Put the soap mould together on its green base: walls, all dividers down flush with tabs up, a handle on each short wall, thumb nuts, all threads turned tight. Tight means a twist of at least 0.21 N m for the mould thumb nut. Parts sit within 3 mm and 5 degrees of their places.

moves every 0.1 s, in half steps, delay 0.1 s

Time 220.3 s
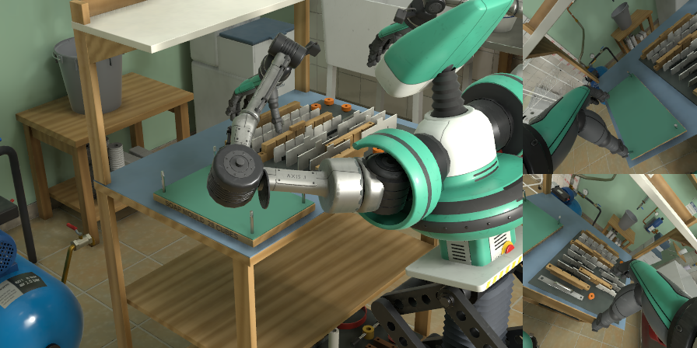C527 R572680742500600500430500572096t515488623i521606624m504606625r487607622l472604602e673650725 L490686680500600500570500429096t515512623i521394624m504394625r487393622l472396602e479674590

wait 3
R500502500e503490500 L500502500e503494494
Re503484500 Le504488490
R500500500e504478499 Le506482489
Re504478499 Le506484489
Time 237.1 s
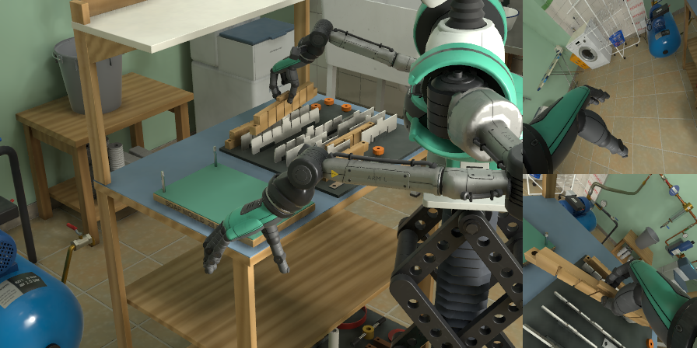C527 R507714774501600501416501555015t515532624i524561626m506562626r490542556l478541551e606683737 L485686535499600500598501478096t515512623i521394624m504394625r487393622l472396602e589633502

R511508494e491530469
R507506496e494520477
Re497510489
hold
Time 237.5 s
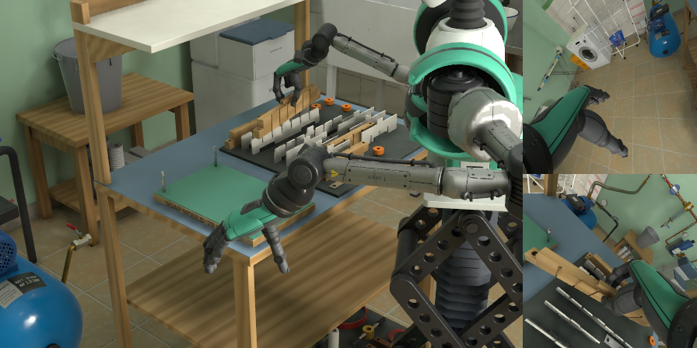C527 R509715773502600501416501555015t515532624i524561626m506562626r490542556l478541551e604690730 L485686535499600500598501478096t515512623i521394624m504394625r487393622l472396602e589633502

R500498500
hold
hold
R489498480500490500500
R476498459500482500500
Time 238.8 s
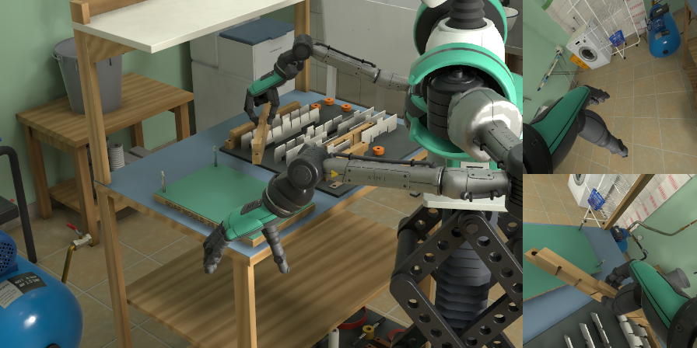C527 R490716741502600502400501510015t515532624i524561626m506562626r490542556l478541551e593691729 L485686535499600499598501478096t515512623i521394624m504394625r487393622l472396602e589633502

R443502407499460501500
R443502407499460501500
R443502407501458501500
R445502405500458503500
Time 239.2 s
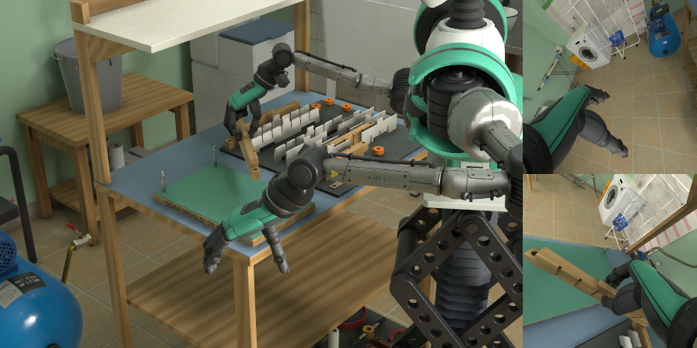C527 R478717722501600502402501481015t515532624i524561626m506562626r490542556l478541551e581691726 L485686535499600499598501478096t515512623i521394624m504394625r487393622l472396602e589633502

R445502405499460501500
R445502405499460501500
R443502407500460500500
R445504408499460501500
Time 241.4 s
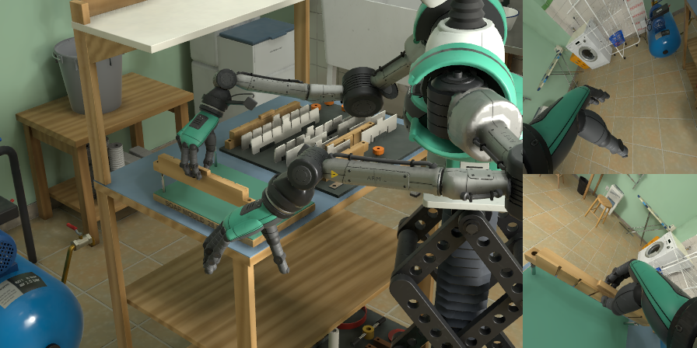C527 R455721683499600501432500427015t515532624i524561626m506561626r490542556l478541551e552683710 L485687535499600500598501478096t515512623i521394624m504394625r487393622l472396602e589633502

R501504504
R500506500500500500500
R501506499
R501508499
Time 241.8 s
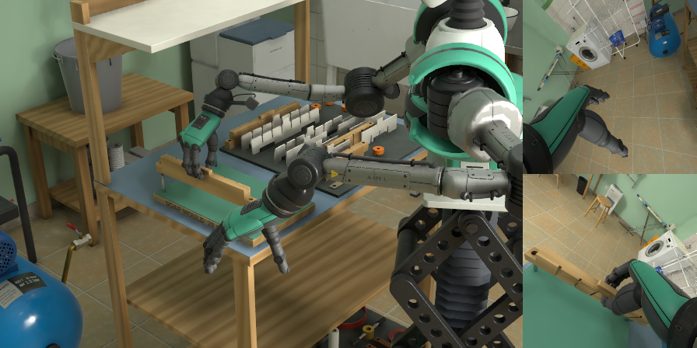C527 R456722684500600500431500427015t515532624i524561626m506562626r490542556l478541551e552684710 L485686535499600500598501478096t515512623i521394624m504394625r487393622l472396602e589633502

R500506500
R500506500
R500508500
R500508500
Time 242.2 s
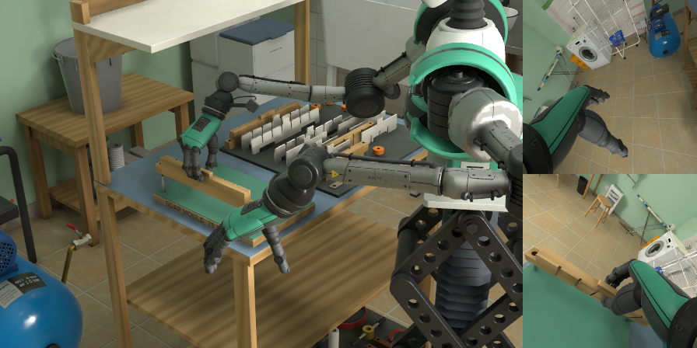C527 R456723684499600501432500427015t515532624i524561626m506561626r490542556l478541551e553684710 L485686535499600500598501478096t515512623i521394624m504394625r487393622l472396602e589633502

hold
hold
hold
hold
hold
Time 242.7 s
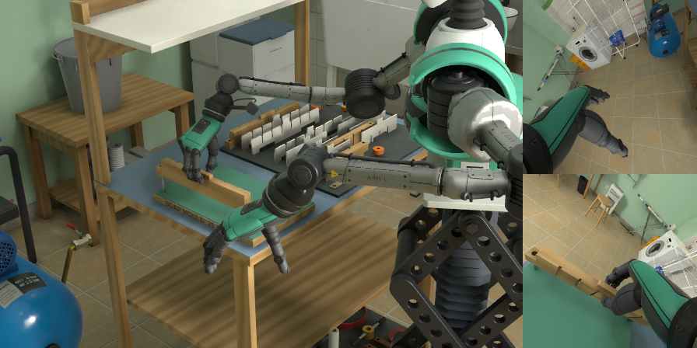C527 R456725684500600501432500427015t515532624i524561626m506561626r490542556l478541551e553684710 L485686535499600500598501478096t515512623i521394624m504394625r487393622l472396602e589633502

R500500500
R501502501
R504502501
R504500501
R501500501
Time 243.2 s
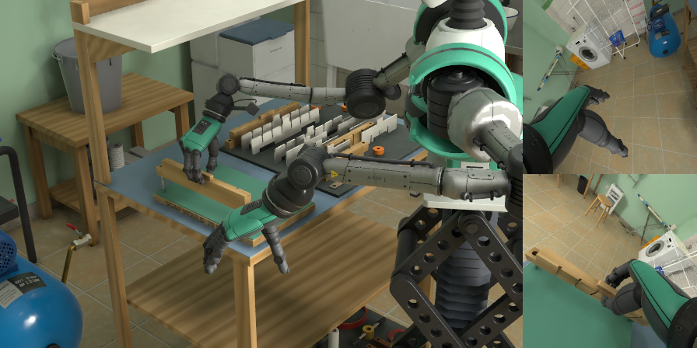C527 R456725684499600501432500427015t515532624i524561626m506561626r490542556l478541551e553685710 L485686535499600500598501478096t515512623i521394624m504394625r487393622l472396602e589633502

R497500500
R493500499
R493500499
R499500501
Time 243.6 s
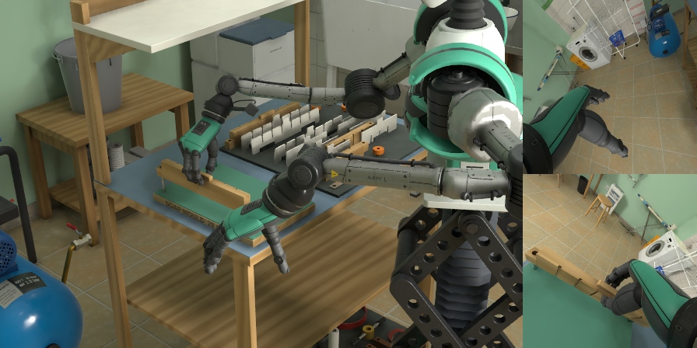C527 R456725684500600501432500427015t515531624i524561626m506561626r490542556l478541551e553684709 L485686535499600500598501478096t515512623i521394624m504394625r487393622l472396602e589633502

R503502503
R506502503
R506502503
R503500500
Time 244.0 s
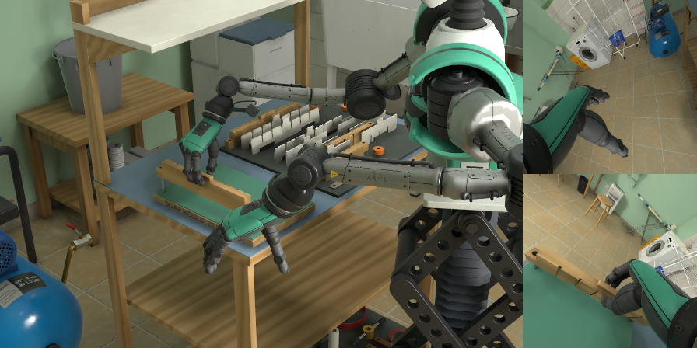C527 R456726684499600501432500427015t515532624i524561626m506561626r490542556l478541551e553685710 L485687535499600500598501478096t515512623i521394624m504394625r487393622l472396602e589633502

R499500499
R496500499
R493502499
R497502500
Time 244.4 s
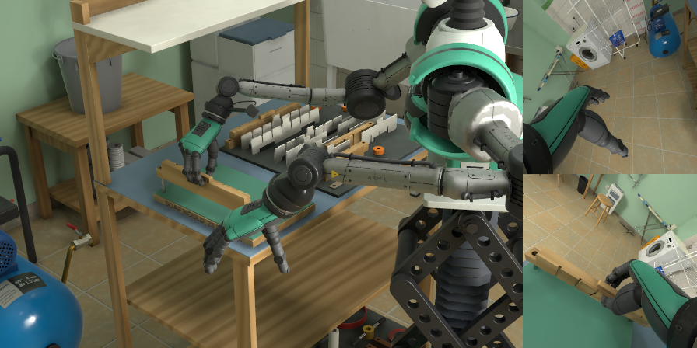C527 R456726684499600501432500427015t515532624i524561626m506561626r490542556l478541551e553685709 L485686535499600500598501478096t515512623i521394624m504394625r487393622l472396602e589633502

R503502503
R506504503
R506504503
hold
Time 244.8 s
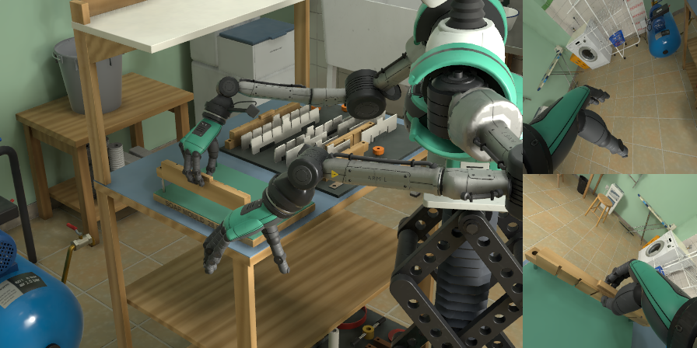C527 R456726684499600501432500427015t515532624i524561626m506561625r490542556l478541551e553685709 L485686535499600500598501478096t515512623i521394624m504394625r487393622l472396602e589633502

R500504500
R497504500
hold
R500504500
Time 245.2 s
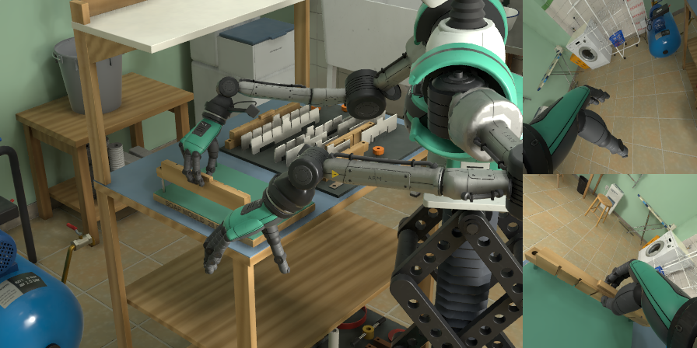C527 R456726684499600501432500427015t515532624i524561626m506561625r490542556l478541551e553685709 L485686535499600500598501478096t515512623i521394624m504394625r487393622l472396602e589633502

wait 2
R501500501
R501494501501500499500
R501494499
R500494494
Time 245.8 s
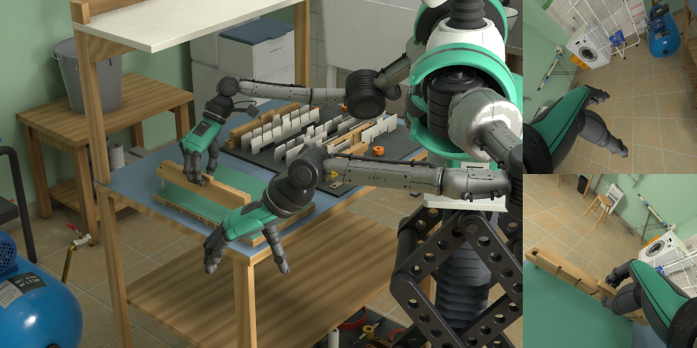C527 R456726684500600501432501427015t515532624i524561626m506561625r490542556l478541551e553685710 L485686535499600500598501478096t515512623i521394624m504394625r487393622l472396602e589633502

R500498494
R500498500
R501500507
R501500510
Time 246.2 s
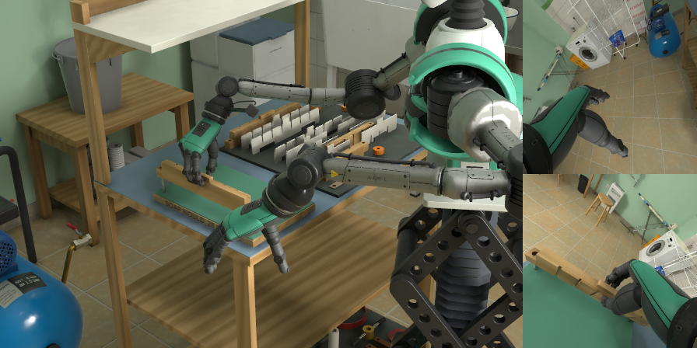C527 R456726683500600501432501427015t515531624i524561626m506561625r490542556l478541551e553685709 L485686535499600500598501478096t515512623i521394624m504394625r487393622l472396602e589633502

hold
R501502501
R500502497
R499502493
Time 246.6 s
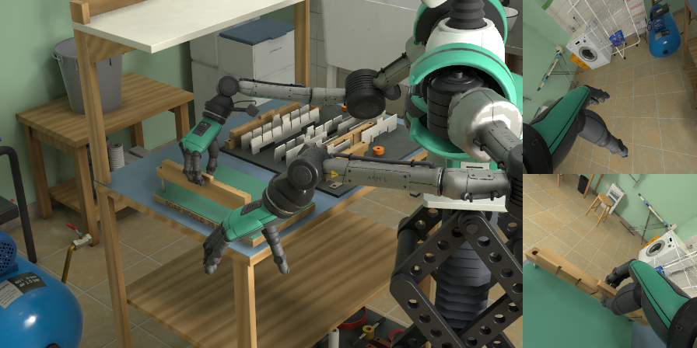C527 R456726684500600501432501427015t515532624i524561626m506561625r490542556l478541551e553685710 L485686535499600500598501478096t515512623i521394624m504394625r487393622l472396602e589633502

R500502494
R501504501
R501500507
R501500510
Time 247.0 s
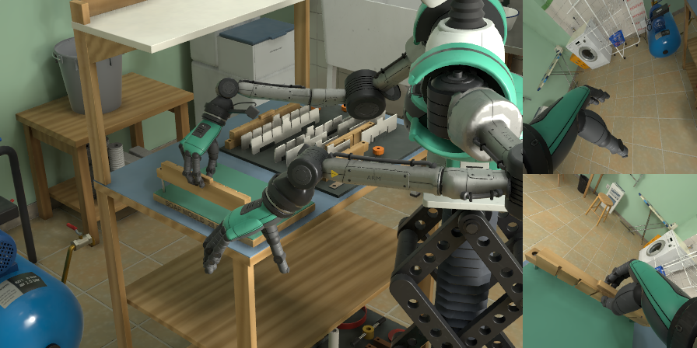C527 R456727684500600501432501427015t515531624i524561626m506561625r490542556l478541551e553685709 L485686535499600500598501478096t515512623i521394624m504394625r487393622l472396602e589633502

Ri498489496m500491496r500501500
R501500501
R500502497
R499502493
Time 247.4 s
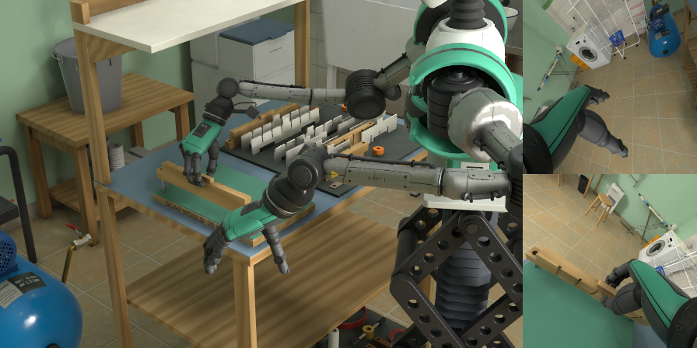C527 R456727684500600501432501427015t515531624i524561625m506561625r490543556l478541551e553685709 L485687535499600500598501478096t515512623i521394624m504394625r487393622l472396602e589633502

hold
R501496501
hold
R501498504
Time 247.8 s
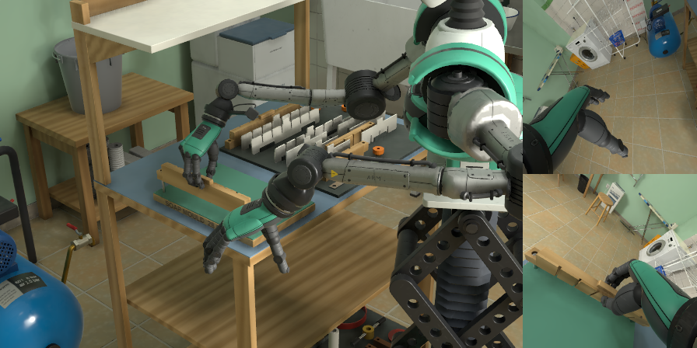C527 R456728684500600501432501427015t515531624i524561625m506561625r490543556l478541551e553685709 L485686535499600500598501478096t515512623i521394624m504394625r487393622l472396602e589633502

hold
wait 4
R503498500
hold
hold
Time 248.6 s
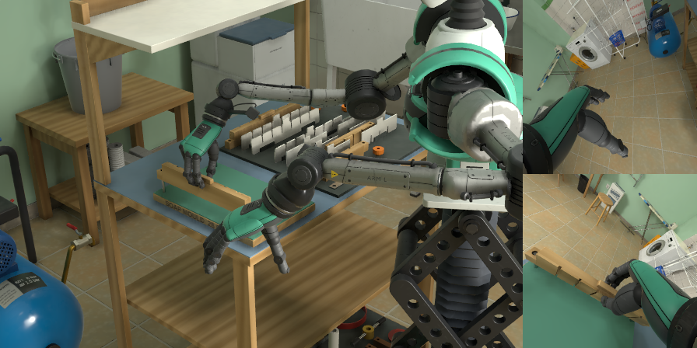C527 R456728684500600501432501427015t515531624i524561625m506561625r490543556l478541551e553685709 L485686535499600500598501478096t515512623i521394624m504394625r487393622l472396602e589633502

hold
R501504499503500497500
R500512497504500496500
R501520499
R500526500
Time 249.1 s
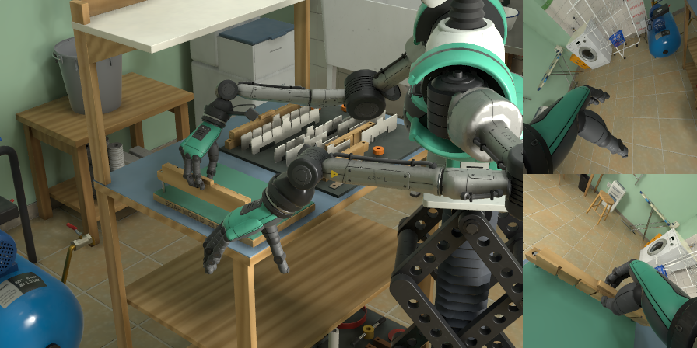C527 R456729684501600503432503427015t515531624i524561625m506561625r490543556l478541551e553685709 L485686535499600500598501478096t515512623i521394624m504394625r487393622l472396602e589633502

R501528501
R501528501
R500526500
R500524500
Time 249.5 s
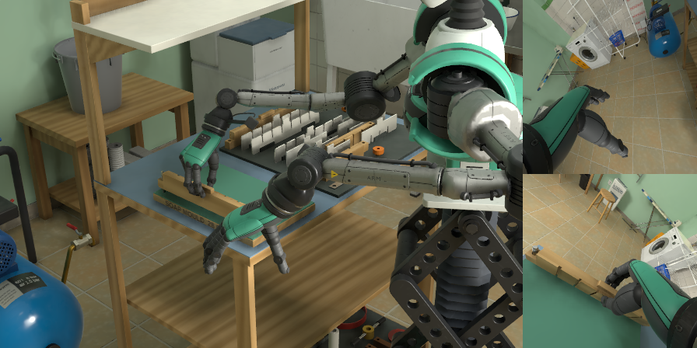C527 R456735684502600503432503427015t515531624i524561625m506561625r490543556l478541551e553685708 L485687535499600500598501478096t515512623i521394624m504394625r487393622l472396602e589633502

R501514501
Rt501514496i499492498m500494498
Rt500505499i500497499m500498499
Rt500499500i500501500m500501500
